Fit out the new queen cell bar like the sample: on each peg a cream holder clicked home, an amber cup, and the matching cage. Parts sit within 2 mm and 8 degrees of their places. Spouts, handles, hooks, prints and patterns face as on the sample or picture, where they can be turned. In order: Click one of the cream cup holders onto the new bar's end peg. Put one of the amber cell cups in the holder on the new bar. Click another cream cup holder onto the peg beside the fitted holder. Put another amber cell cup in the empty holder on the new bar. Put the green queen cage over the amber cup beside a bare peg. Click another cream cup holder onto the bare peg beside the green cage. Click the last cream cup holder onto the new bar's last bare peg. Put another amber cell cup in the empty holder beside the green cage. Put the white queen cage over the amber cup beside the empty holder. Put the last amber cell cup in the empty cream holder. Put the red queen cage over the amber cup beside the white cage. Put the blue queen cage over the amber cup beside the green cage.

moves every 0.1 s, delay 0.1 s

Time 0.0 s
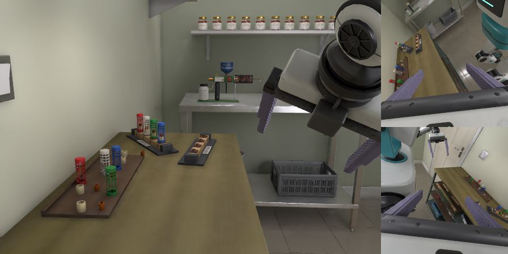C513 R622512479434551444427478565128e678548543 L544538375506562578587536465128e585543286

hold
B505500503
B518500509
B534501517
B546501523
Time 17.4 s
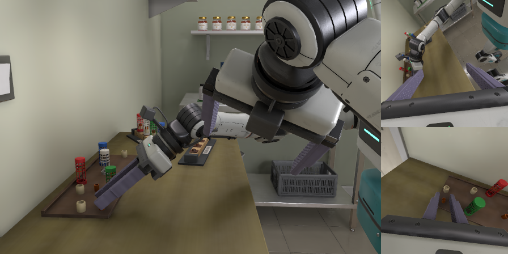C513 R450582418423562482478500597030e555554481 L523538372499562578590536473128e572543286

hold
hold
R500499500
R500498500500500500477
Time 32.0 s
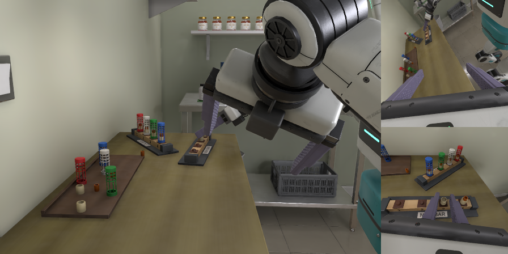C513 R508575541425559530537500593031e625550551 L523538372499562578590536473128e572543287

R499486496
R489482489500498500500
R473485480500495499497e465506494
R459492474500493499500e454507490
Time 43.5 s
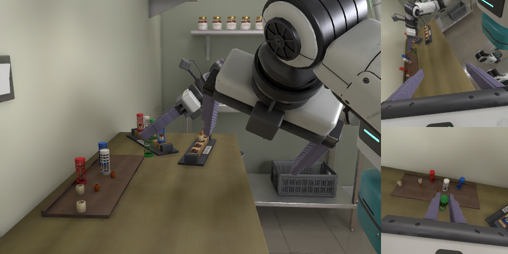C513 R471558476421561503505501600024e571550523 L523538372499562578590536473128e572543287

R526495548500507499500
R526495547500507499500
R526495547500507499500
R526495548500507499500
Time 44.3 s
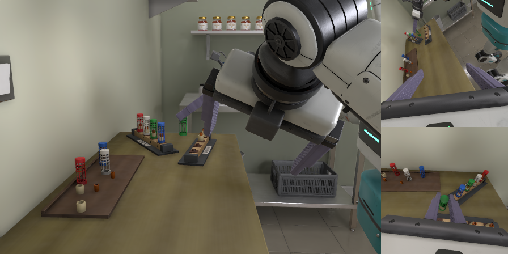C513 R493553515423561519524500597024e594548542 L523538372499562578590536473128e572543287

R526497547500510499500
R525500546500508500500
R522504541500505500500
R516509528
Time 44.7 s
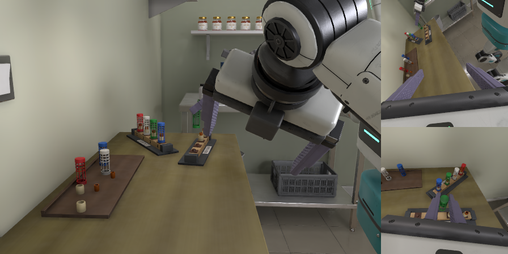C513 R504552536426561528535500594024e609547549 L523538372499562578590536473128e572543287

R508512515
R503509506
hold
hold
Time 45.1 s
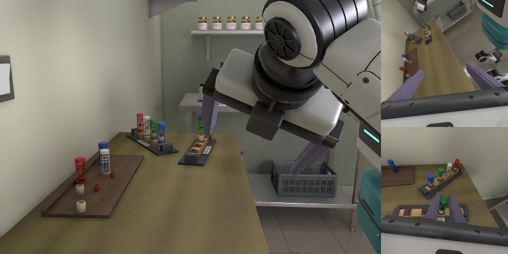C513 R507556542427562528536500593024e619547551 L523538372499562578590536473128e572543287

hold
R499504500
R499507500
R500509500
R500509500
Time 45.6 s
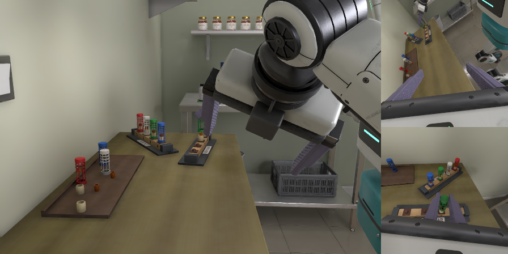C513 R507558542427562529536500593024e619547551 L523538372499562578590536473128e572543287

R500509500
R500508500
R500509500
R500511500
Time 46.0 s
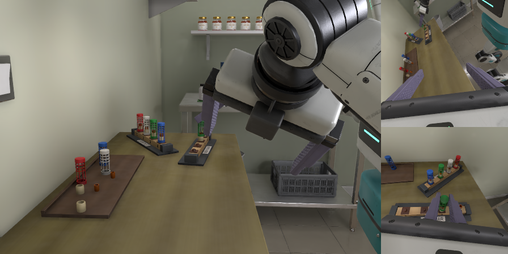C513 R507562542426561529536500593024e621548551 L523538372499562578590536473128e572543287

R500514500
R500516500499500498500
R500516500499500497500
R500516500499500496500
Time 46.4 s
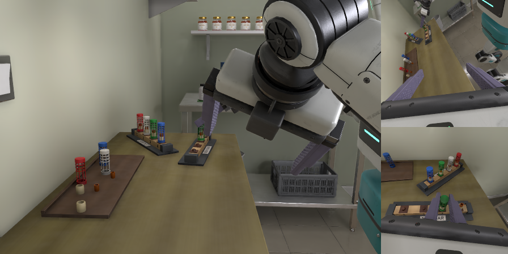C513 R507566542426561528536500593024e622549551 L523538372499562578590536473128e572543287

R501514500499500496500
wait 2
R500508500499500498500
R500502500499500500512
R500501500
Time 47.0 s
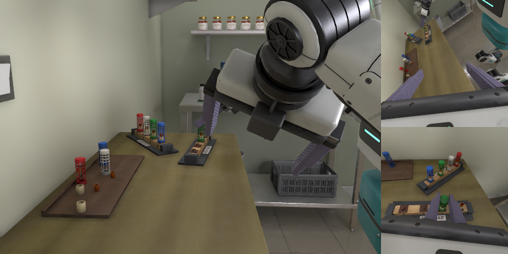C513 R507566542426561529536500593024e622549551 L523538371499562578590536473128e572544287

hold
R500501500
hold
hold
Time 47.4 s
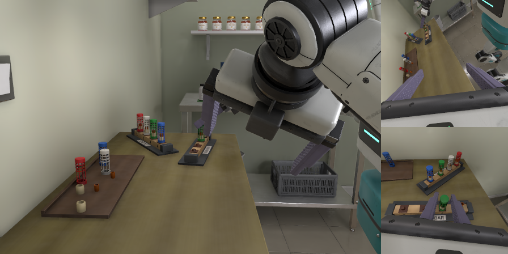C513 R507566542426562528536501593036e622549551 L523538372499562578590536473128e572544287

R500498500
R502490499
R503482495
R496477483
R487477471501499500500
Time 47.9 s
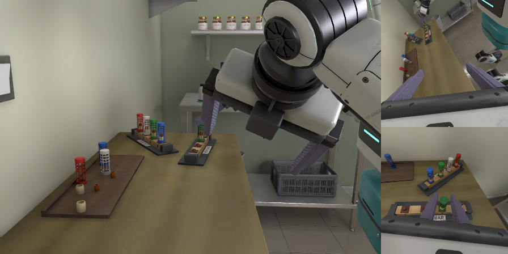C513 R508562541426562528536501593036e621548551 L523538372499562578590536473128e572543287

R477487462501495501500e463501491
R471498458500492502500e467504490
R469504457500492502500e467507488
R468506456500493502500e465507485
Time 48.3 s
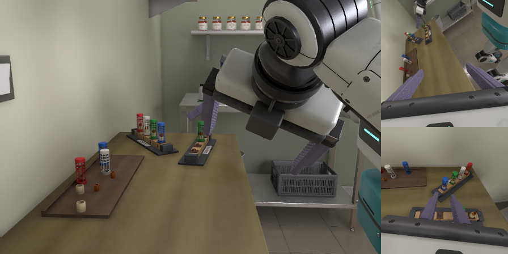C513 R499556525424560524530501595036e606549547 L523538372499562578590536473128e572543286

R468506456500493502500
R468506457500493501500
R468506458500493501500
R468507457500494502500
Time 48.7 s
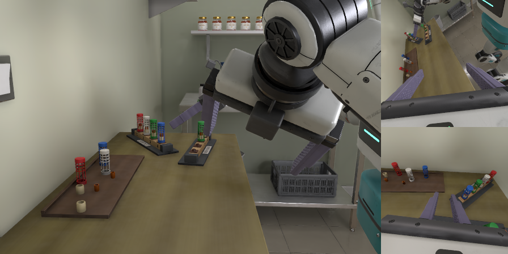C513 R485559506421559515520501598036e590552539 L523538372499562578590536473128e572543287

R468507457500494502500
R468507457500493502500
R468506457500493502500
R468506457500494502500
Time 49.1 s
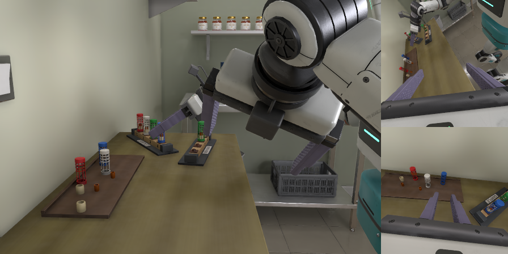C513 R470562487419558508510501599036e576554528 L523538372499562578590536473128e572543287

R468506457500494502500
R469506458500493502500
R469506458500493502500
R468507457500493502500
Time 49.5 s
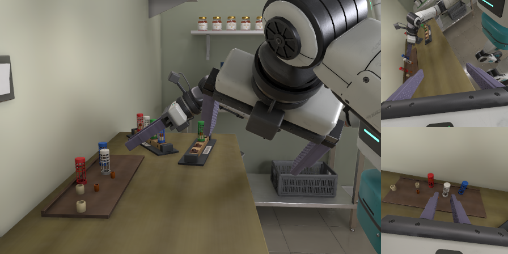C513 R457565468417556500501501600036e566554514 L523538372499562578590536473128e572543287

R468508457500492502500
R468508458500490503500
R468512461
R471517466500497501500
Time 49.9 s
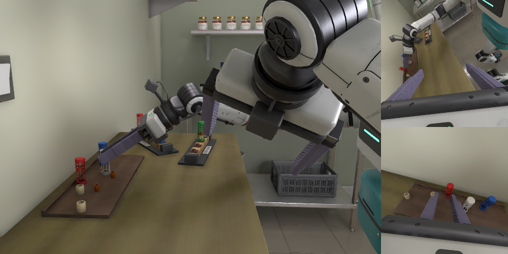C513 R443568449416554490488500599036e558553498 L523538372499562578590536473128e572543287

R479521478
R486523492
R491521500
R495516500
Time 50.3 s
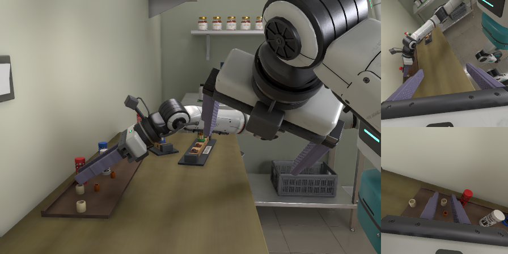C513 R433577439416553488485500599036e555553483 L523538372499562578590536473128e572543287

R498509500
hold
hold
hold
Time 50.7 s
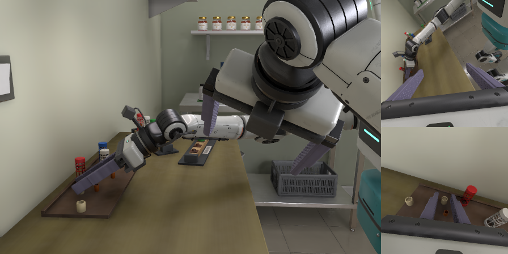C513 R432581439416553488486500599036e555554481 L523538372499562578590536473128e572543287

R500499500500500500464
hold
hold
hold
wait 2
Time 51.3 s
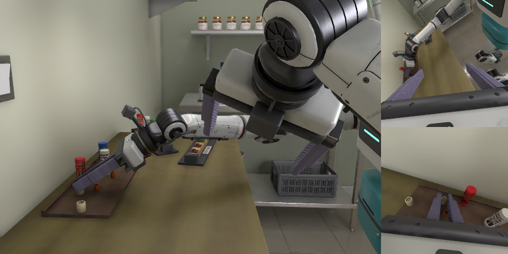C513 R432581439416553488485500599017e555554481 L523538372499562578590536473128e572543287

R500499500
R501492502
R504483505
R513479516500501500500
R523480527500502500500
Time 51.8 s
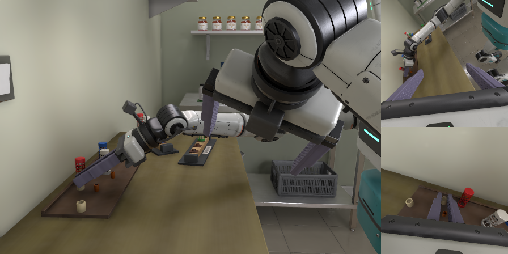C513 R432577440416553488486500599017e555553483 L523538372499562578590536473128e572543287

R530486535500505500500
R533491539500508499500
R534494540500508499500
R534496540500507499500
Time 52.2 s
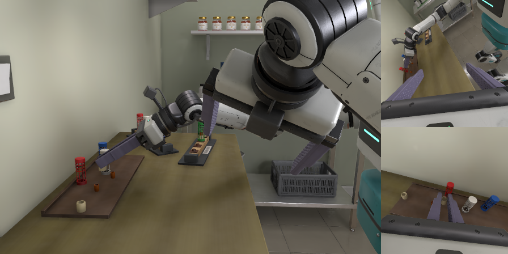C513 R444570454415553494493500600017e559555501 L523538372499562578590536473128e572543287

R534496541500506500500
R534496541500506500500
R534496541500506499500e525501534
R534496540500506499500e526499532
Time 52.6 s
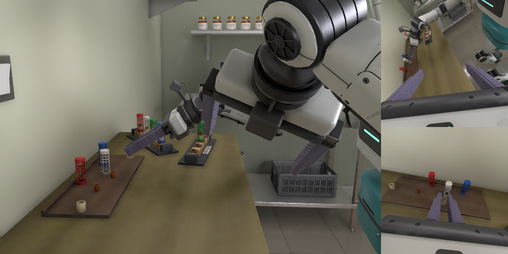C513 R459568472415552502502500600017e569558518 L523538372499562578590536473128e572543286

R535496540500506499500e528498531
R535496541500507499500e530498529
R534496541500507499500e531497527
R534496540500506499500
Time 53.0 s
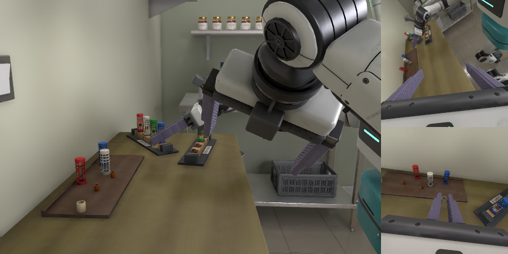C513 R474566489415553510511500599017e581557532 L523538372499562578590536473128e572543286

R534496540500506500500
R534496541500507500500
R534498541500508499500
R534500540500509499500
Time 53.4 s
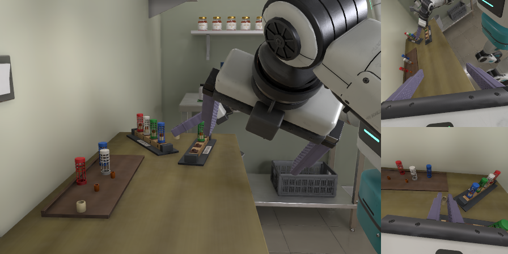C513 R489564507417552518521500598017e597556542 L523538372499562578590536473128e572543287

R531508537500507500500
R527514531500503500500
R517517520
R507517509
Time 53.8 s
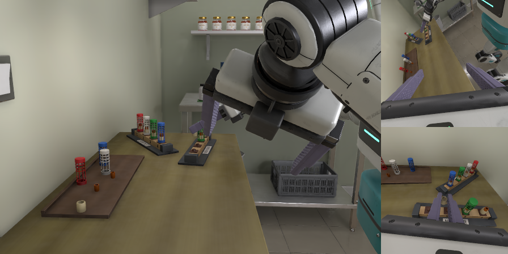C513 R503567523419553525530500596017e615553549 L523538372499562578590536473128e572543287

R502512502
R500504500
hold
hold
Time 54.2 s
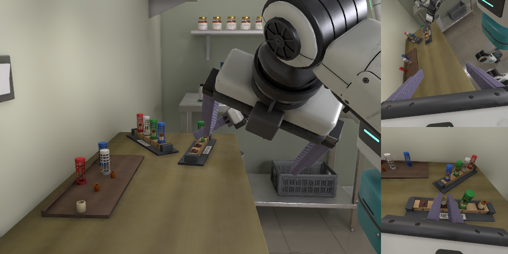C513 R505572525419553525530500596017e620553550 L523538372499562578590536473128e572543287

R499503501
R499506502500500499500
R499507501
R499507500
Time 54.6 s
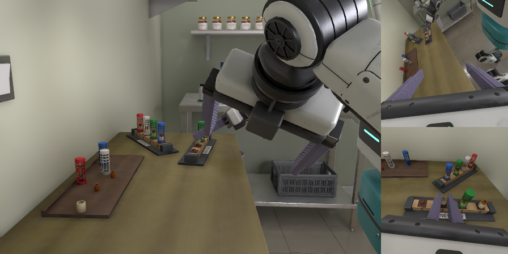C513 R504573526419554525530500596017e619553550 L523538372499562578590536473128e572543287

R500510500500500499500
R501516500499500497500
R502523500498500494500e499500500
R502530500498500492500
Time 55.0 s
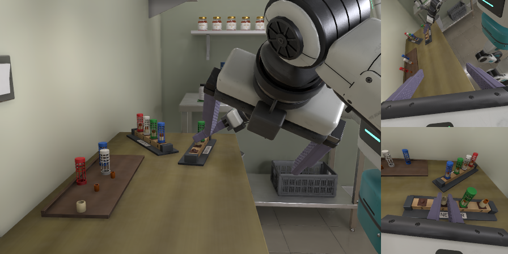C513 R504575525419553525529500596017e620554550 L523537371499562578589536473128e572543287

R502528500
hold
R502528500497500492500
hold
hold
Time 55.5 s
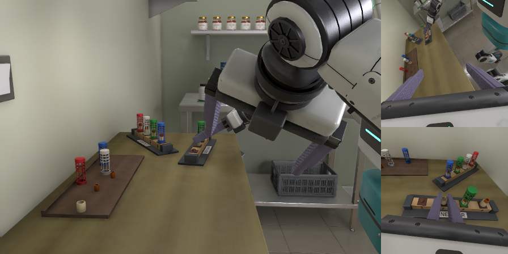C513 R504576525419554525529500596017e620553550 L523538371499562578589536473128e572543286

R501520500499500494500
R501512500499500497500
R500505501500500498500
R500499501500500499500
R499498501500500500500
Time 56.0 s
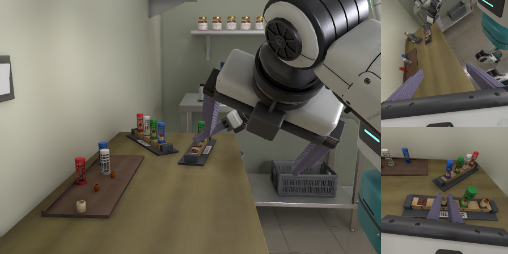C513 R504576525419554525529500596017e620553550 L523538371499562578590536473128e572543287

hold
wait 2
R500498501500500501513
hold
hold
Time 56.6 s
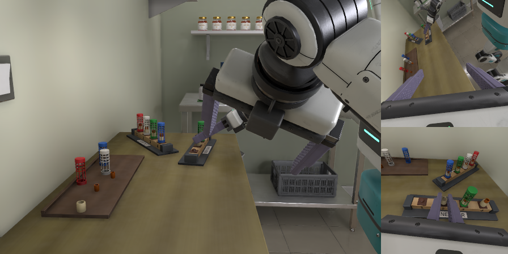C513 R504576525419554524529500596017e620553550 L523538372499562578590536473128e572543287

hold
hold
R500501499
R501496498
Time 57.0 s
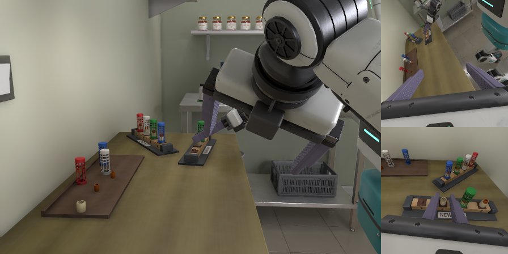C513 R504575526419553524529500596030e620553550 L523538372499562578590536473128e572543287

R502488496
R498482487501499500505
R490482472
R482486461500496500500
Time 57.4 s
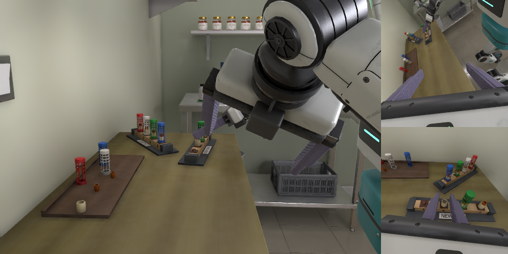C513 R504570523419553524529500596030e618553550 L523538372499562578590536473128e572543287

R476492456500493500500e460506487
R474497454500492500500
R473499453500492500500
R473500453500493500500
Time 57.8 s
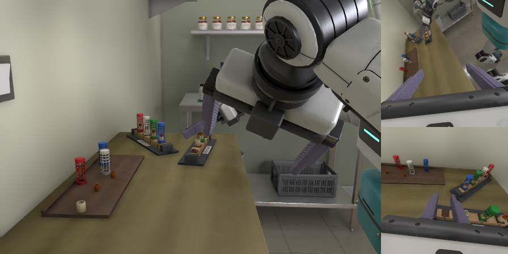C513 R493566502417554516519500598035e595557541 L523538372499562578590536473128e572543287

R473500454500493500500
R473500454500493501500
R473500454499493501500
R473500454499493500500e470498473
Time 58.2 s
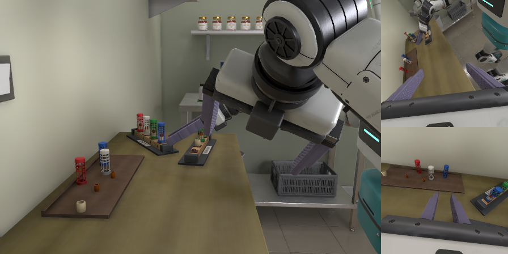C513 R481566481416553507509500600035e579559530 L523538372499562578590536473128e572543287

R473499454500493500500e471495471
R474500454500494501500e473496469
R474500454500494501500
R473499454500493501500
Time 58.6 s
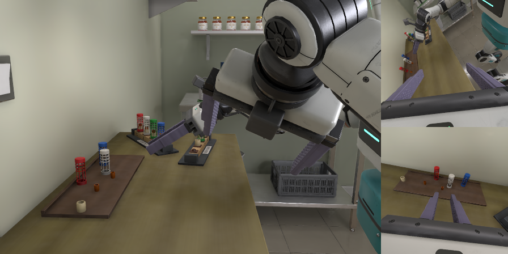C513 R470566461416554499499500600035e567557516 L523538372499562578590536473128e572543287

R473499454500493500500
R473500454499493500500
R473499454499493501500
R473501455500492501500
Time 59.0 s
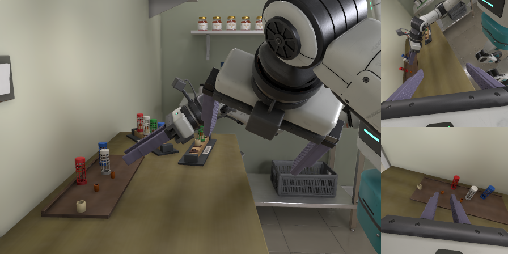C513 R458566441416554491489500599035e559554500 L523538372499562578590536473128e572543287

R473504455500491501500
R473510458499492500500
R474518463
R478523474500499501500
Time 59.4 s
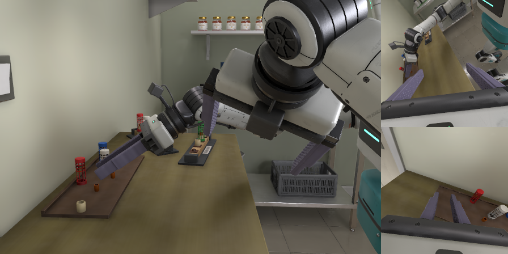C513 R447568424418554482478500598035e555552486 L523538372499562578590536473128e572543287

R485525488
R491524498
R494519500
R496513499
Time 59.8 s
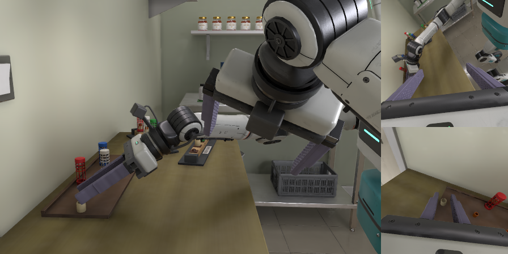C513 R440578416418553481478500597035e554554475 L523538372499562578590536473128e572543287

hold
hold
hold
hold
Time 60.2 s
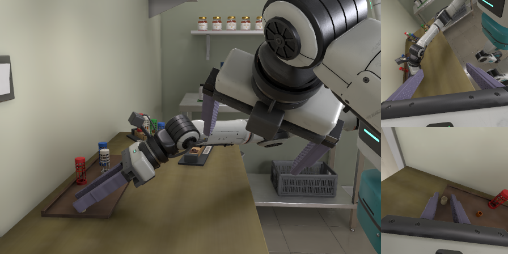C513 R439581416417553481478500597035e554555474 L523538372499562578590536473128e572543287

R500500501500500500465
hold
hold
hold
hold
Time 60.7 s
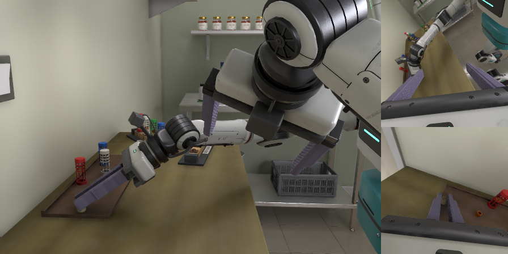C513 R439581416417553481478500597018e554555474 L523538372499562578590536473128e572543287

hold
R500499500
R502491502
R505482507
R513478520500501500500
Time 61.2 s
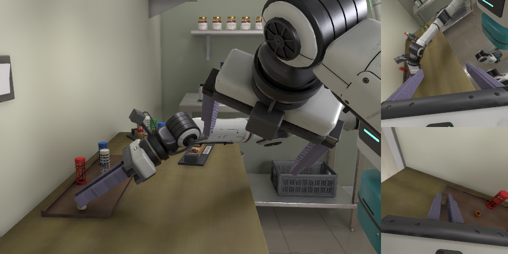C513 R440578418417553481478500597017e554554477 L523538372499562578590536473128e572543287

R521480533500503500500
R527487542499506499500
R530493546499508499500
R531496547500508500500
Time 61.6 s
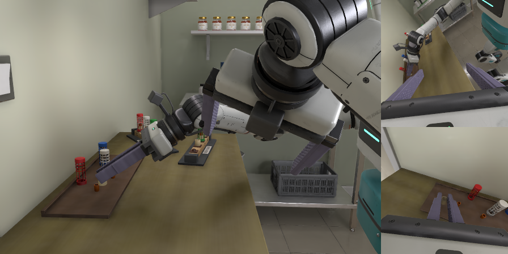C513 R451571434416553487485501599017e558556496 L523538372499562578590536473128e572543286

R531498547500507499500
R530497548500506499500
R531497548500506499500
R531497547500507500500
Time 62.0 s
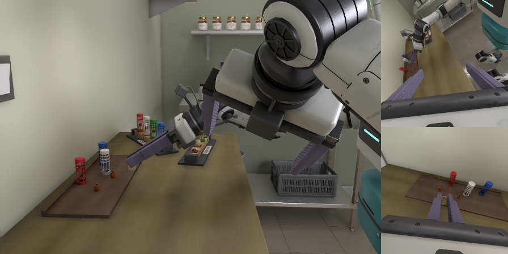C513 R463570453415553494493501600017e564558509 L523538372499562578590536473128e572543286

R531497547501507500500
R531498548501507499500
R531497548500507499500e530495534
R531497547500507499500e532495532
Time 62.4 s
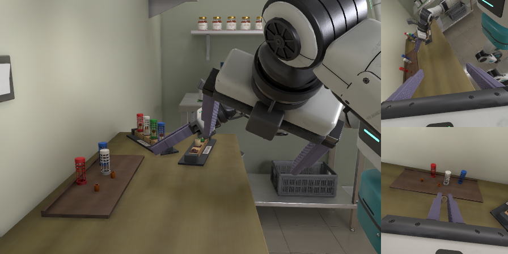C513 R477568473415553503503500600017e575560525 L523538372499562578590536473128e572543286

R530497547500507499500e534497529
R530498548500508499500e536497527
R531499548500509500500e538495525
R530502545500507500500
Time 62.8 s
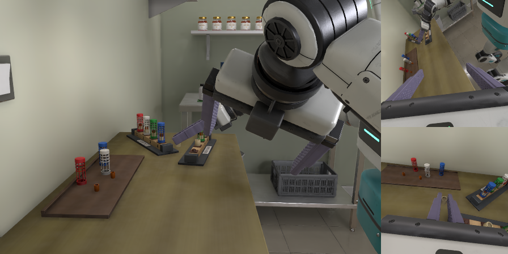C513 R490567494416553512514500599017e590558538 L523538372499562578590536473128e572543286

R527506541500505499500
R519511529
R510513515
R504509506
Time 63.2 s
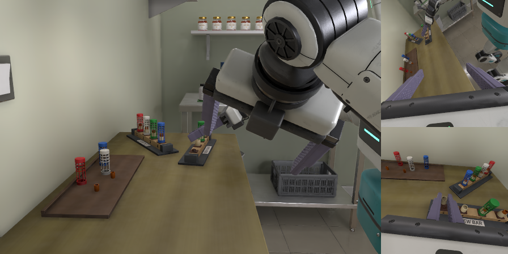C513 R500570509417553517520500598017e607556547 L523538372499562578590536473128e572543286

R501503502
hold
hold
R500503499
R500506499500501501500
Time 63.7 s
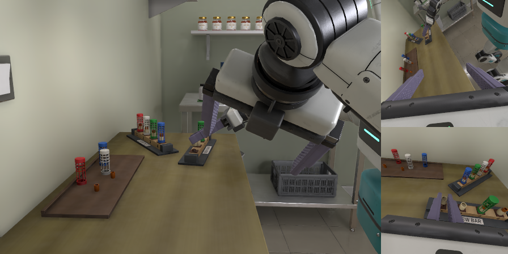C513 R501572510417554517520500598017e610556547 L523538372499562578590536473128e572543286

R500508499
R500508499
R500510500500500498500
R501515500499500496500
